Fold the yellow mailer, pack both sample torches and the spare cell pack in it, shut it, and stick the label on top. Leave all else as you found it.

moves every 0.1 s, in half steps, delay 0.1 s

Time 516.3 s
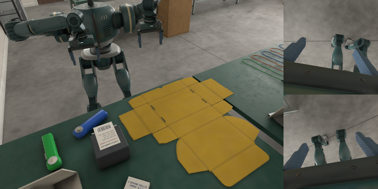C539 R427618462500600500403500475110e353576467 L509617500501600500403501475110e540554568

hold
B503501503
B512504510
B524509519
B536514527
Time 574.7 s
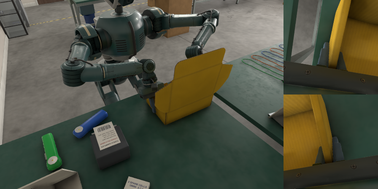C539 R512657408518591463410500456009e434595400 L569658435519591464411500455009e594591519

hold
hold
hold
hold
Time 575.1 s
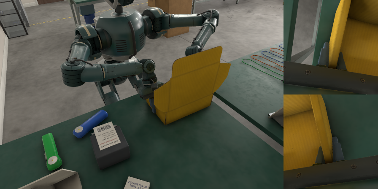C539 R512657408518591464410500456009e434595400 L569658435519591464411500455009e594591519

R503504497500500500500 L503504497500500500500
hold
hold
R501504498
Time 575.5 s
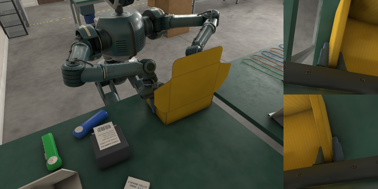C539 R512657408517592465410499456010e434595400 L569658435519592464411501454009e594591519

hold
R500500500500500500500 L500502500500500500500
hold
hold
hold
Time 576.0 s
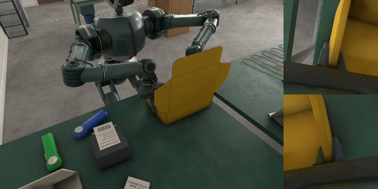C539 R512657408517592465410500456009e434594400 L569658435519592465411501454009e594591519

R500500500500500500500 L500500500
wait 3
R500500500500500500510 L500500500500500500510
R500500500500500500507 L500500500500500500506
hold
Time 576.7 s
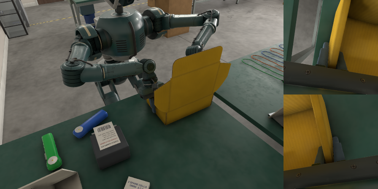C539 R512656408517592466410500455016e434594399 L569657435518592465411500454015e594591519

hold
R500504500498500499507 L500502500499500498507
R497504505493500496500 L497498505495502497500
R490498516493500496509 L491486513493502498511
R484466530 L487456525
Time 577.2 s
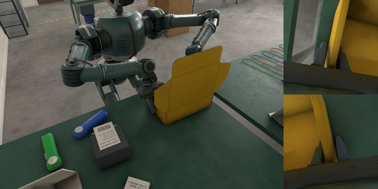C539 R512656408519591464410500456023e433594399 L569657435519591463411500455022e594591520

R480430537498500501507 L484426532500500500508
R480406537 L482416537
R481410535500500500503 L483420534500500500503e498462530
R487430527 L487438527
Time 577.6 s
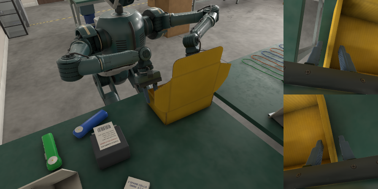C539 R508643415519591462410500456036e432587400 L566643442519591462411500455037e595586526

R484452517500504500504 L496456520502504499500
R468480499504514501500 L519466515506518505500
R446500481510526499507 L543466518511534509500
R419508468516538497500 L564458525516550512500
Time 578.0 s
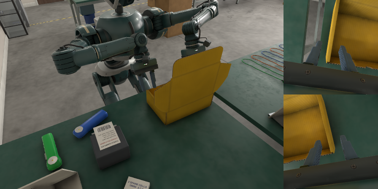C539 R505632419518591462409501458043e429582401 L564633446517591462409500458040e595582532

R400510459520548496508 L578448531519562513500
R386512455522556498500e380518517 L586442535517568516500
R377512451525562499508 L589442538519570515500
R370512449527566498500 L574452532516560512500
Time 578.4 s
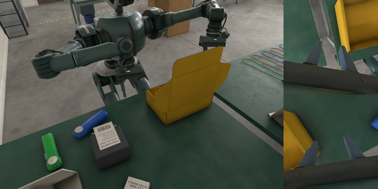C539 R486634412510595470401507488058e407586402 L579622453495596471400493496040e596584541

R369512447526564496507 L551466522513542509500
R377512451522560498500 L527482513507522504500
R387510457522558498500 L509496503502508499500
R412508466518546499500 L502502499
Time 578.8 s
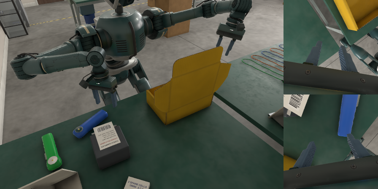C539 R454637399502599489410506542073e379594414 L594613459476596487408482533040e595583537

R441506476513530500500
R469502486505516503500
R490500495501506502503
hold
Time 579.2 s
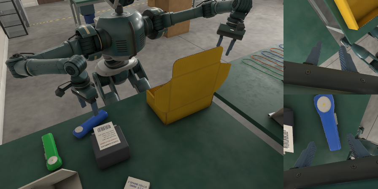C539 R440638394501600499423502564073e370597421 L594613459477596487408482534040e595582537

hold
hold
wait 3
L502500501
hold
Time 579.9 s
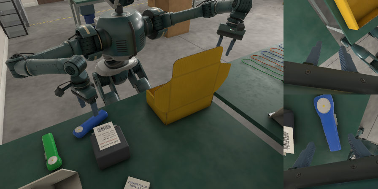C539 R440638394501600499424502565076e370597421 L594613459477596487407482534040e595582537

hold
hold
R500524500502498499497
R500550500502496499492
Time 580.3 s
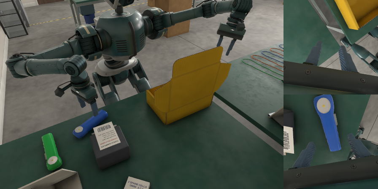C539 R440638394501600499424502565076e370597421 L594613459477596487408482534040e595582537

R500568500502494501500
R500570500501494502488
R500560500
R500544500
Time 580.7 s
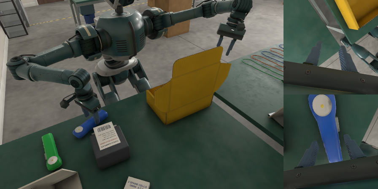C539 R440651393500600500421500562060e370599421 L594613459477596487407482534040e595583537

R500524500
hold
hold
R500498500500500500472
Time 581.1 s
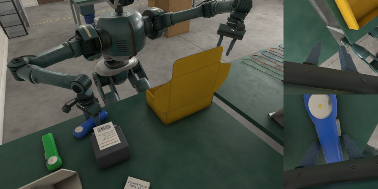C539 R440657393500600500421500561056e370600421 L594613459477596487407482534040e595583537

hold
hold
hold
hold
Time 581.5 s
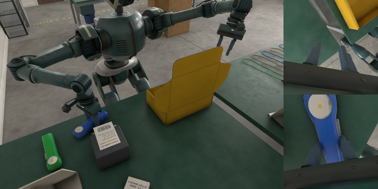C539 R440657393500600500421500561040e370600422 L594613459477596487407482534040e595583537

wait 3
R499474498
R499446498
R500424500
R500412500
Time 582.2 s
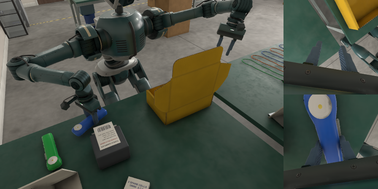C539 R440653393500600500421500561039e370599422 L594613459477596487407482534040e595583537

R502408499e510478493
R509412502
R543438510499506498500
R582468521498510499500
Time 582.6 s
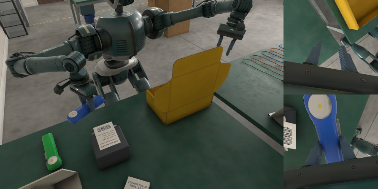C539 R441632394500600500421500561039e372595420 L594613459477596487407482534040e595582537

R609488530495512497500e576468448
R621498535494514495500
R624502536494516495500
R624504536496516493500
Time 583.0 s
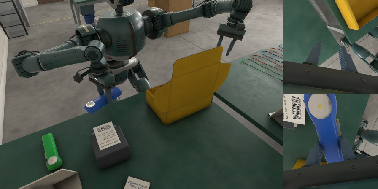C539 R462627400502600497427504568039e388589409 L594613459477596487407482534040e595582537

R623504534496516493500e610474469
R625504534494516493500 Le498492501
R625502534494514495500
R625502534494514495500
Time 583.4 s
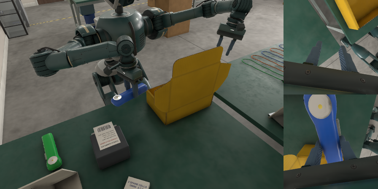C539 R486628406504600493435508576039e413583402 L594613459477596487407482534040e595582537

R625504534494514493500
R625504534494516493500
R625502534494516493500
R624506532494514493500
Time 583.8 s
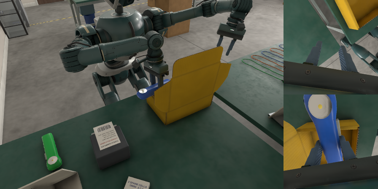C539 R517629415506599488445513583039e440580403 L594613459477596487407483534040e595581537

R612524525494512495500
R594548514496510495500
R560576499497506497500
R526590484
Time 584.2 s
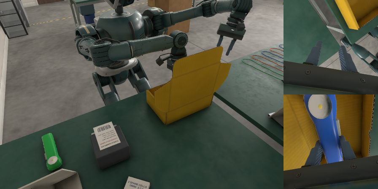C539 R541634421508598484454518587039e464582411 L594613459477596487407483534040e595581537

R507582483499500498500e503536495
R502564487
R502546491
R503536495500500500511
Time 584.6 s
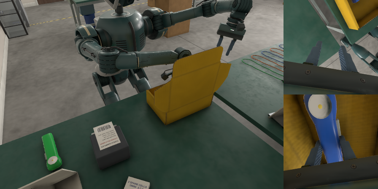C539 R545649419508598483455519587039e467590412 L594613459477596487407482534040e595582537

R501522498
hold
hold
hold
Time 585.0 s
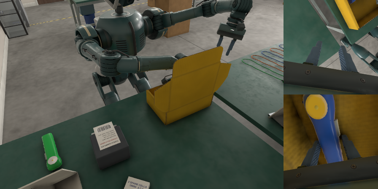C539 R545656418508598483455519587050e467593412 L594613459477596487407482534040e595582537

hold
R497474505
R495444510
R491416513
R483404511500504500503
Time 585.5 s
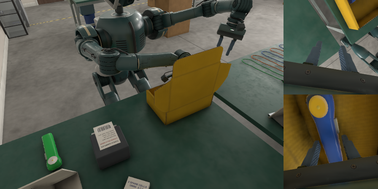C539 R544650419509598483455519587050e466590412 L594613459477596487408482534040e595582537

R451420496501514498500
R413446474503524495503
R387472459504532493500
R372488451504536493504
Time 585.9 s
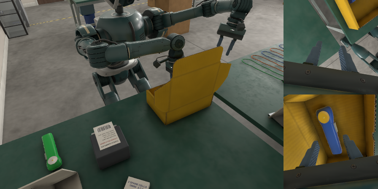C539 R534633418510598483464519591055e456581408 L594613459477596487408482534040e595582537

R367496448504538493500
R369496447504540493503e362504485
R370496449504540493500e358506499
R367496448504538493503
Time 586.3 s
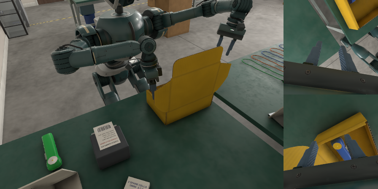C539 R506631407512598482492518598062e426581401 L594613459477596487408482534040e595582537

R367496446504538493500
R369496447505540494503
R369496447505540494500
R369496447504538493503
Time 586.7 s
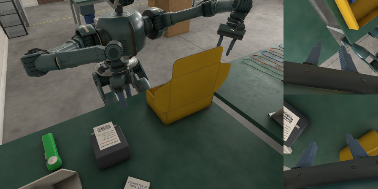C539 R477629395513597482522515596068e396586406 L594613459477596487408482534040e595581537

R369496447502538493500
R369496447502538493503
R371498447504538493500
R371502447504540493500
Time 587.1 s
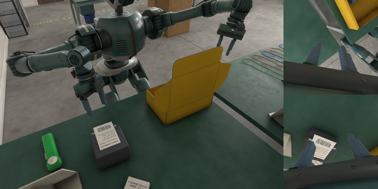C539 R449628384514597480549510586074e373594419 L594613459477596487408482534040e595581537

R372514449504538493500
R374526448502536493500
R383536452503534495500e469524549
R396540458503532495500e480522537
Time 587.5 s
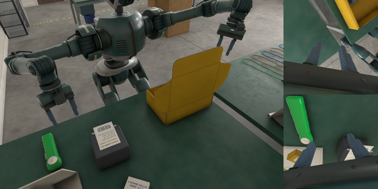C539 R420631372515597479572504569074e360600433 L594613459477596487408482534040e595581537

R421534467501524496500
R448524478499516498500
R476512489500508500500
hold
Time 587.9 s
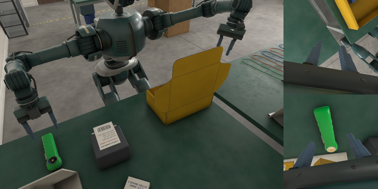C539 R402638365514597478584500554074e357603439 L594613459477596487407482534040e595582537

R500500500
hold
R500504500
R503522495
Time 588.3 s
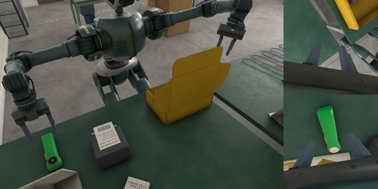C539 R401639365514597478584500554074e357603440 L594613459477596487407482534040e595582537

R505544490500502500494
R509560487500504500500
R509566487500504500483
R507558488
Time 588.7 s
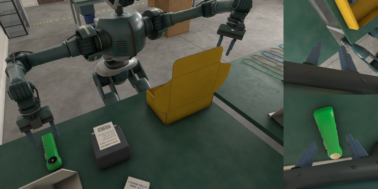C539 R403649362513597478585500552064e357603439 L594613459477596487407482534040e595582537

R505542490
R505522494
hold
R500500500
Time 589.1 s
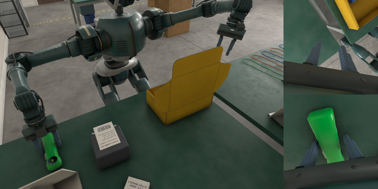C539 R404657360513597478586500552056e358602437 L594613459477596487407482534040e595582537

R500498500499500498472
hold
R500500500500500500500
hold
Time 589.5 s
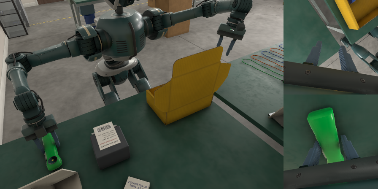C539 R404657360514597478586500552046e358602438 L594613459477596487407482534040e595582537

hold
hold
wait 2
R495476506
R493448512
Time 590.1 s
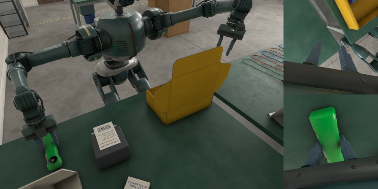C539 R404657360513597478586500552039e358602437 L594613459477596487407482534040e595582537

R492424515
R493414519500498500500e497508505 Le502500499
R510414526500494500500
R534424536500486500500
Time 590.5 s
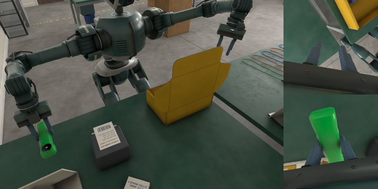C539 R402639365514596478585500553039e357603440 L594613459477596487408482534040e595582537

R570450546501476502500
R601476551500466500500 L500500500
R619492556502462499500
R621498556502462499500
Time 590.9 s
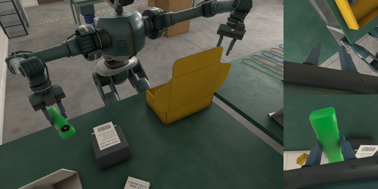C539 R419630375518597481573500569039e358602436 L594613459477596487407482534040e595582537

R621500556502460499500
R619498556501460498500
R619498556499462498500
R619500556499462498500e560468442
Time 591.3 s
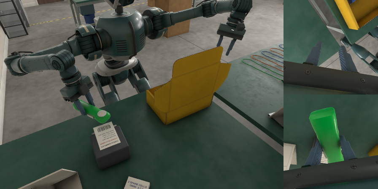C539 R442630386522597487553500585039e366597426 L594613459477596487407482534040e595582537

R621500556501460498500
R619498554502462499500
R619498554500462500500
R619498556499462498500e604468450
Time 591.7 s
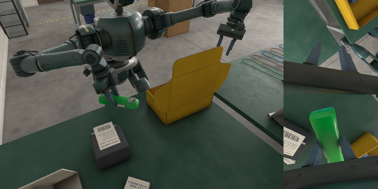C539 R472630399524597494522500597039e382590413 L594613459477596487407483534040e595582537

R617498555501462498500e609470459
R619498554501462498500
R619498554499462498500
R618498552499462498500
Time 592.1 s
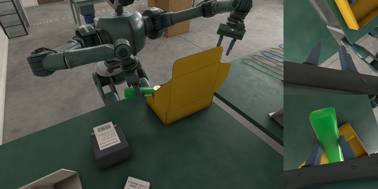C539 R498630412525597502493500600039e406584403 L594613459477596487407483534040e595582537

R618498552499462498500
R616502553501462498500e621494506
R607516551501464498500
R593536545499470498500
